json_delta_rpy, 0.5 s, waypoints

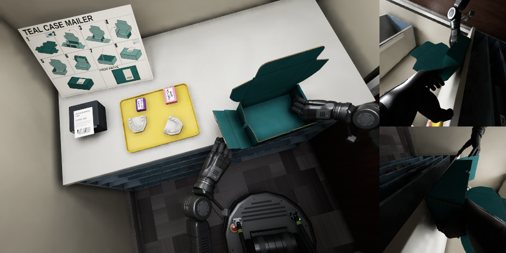R 543 -99 886, 76 11 -64, -13 99 1, 5, tips 14 38 125, 20 58 125, 4 58 124, -12 57 122, -28 62 109. L 404 233 907, 70 -10 -70, -44 71 -55, 62, tips 15 -9 124, 21 -85 125, 4 -86 125, -13 -86 121, -27 -88 109. Base. Camera 235 284 1704, 33 5 -94, -14 -99 -10

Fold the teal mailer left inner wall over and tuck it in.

{"right": {"position": {"x": -2.0, "y": 0.0, "z": -11.6}, "rotation": {"roll": 0.1, "pitch": -1.2, "yaw": 0.1}, "grip": 0.00, "thumb": {"thumb_x": 2.5, "thumb_y": 18.2, "thumb_z": -6.6}, "index": {"index_x": -0.1, "index_y": -7.3, "index_z": -2.4}, "middle": {"middle_x": 0.1, "middle_y": -1.8, "middle_z": -0.7}, "ring": {"ring_x": 0.2, "ring_y": -2.2, "ring_z": -0.8}, "little": {"little_x": -0.1, "little_y": 0.0, "little_z": 0.0}}, "left": {"position": {"x": -25.6, "y": 12.3, "z": -47.2}, "rotation": {"roll": -9.4, "pitch": 6.0, "yaw": 16.7}, "thumb": {"thumb_x": 0.1, "thumb_y": -0.7, "thumb_z": 0.0}, "index": {"index_x": -0.1, "index_y": 0.7, "index_z": 0.0}, "middle": {"middle_x": 0.0, "middle_y": 1.0, "middle_z": 0.0}, "ring": {"ring_x": 0.0, "ring_y": 0.6, "ring_z": 0.0}, "little": {"little_x": 0.0, "little_y": 0.8, "little_z": 0.0}}, "base": {"forward": 0.1, "left": -0.1, "turn_left": 0.0}}
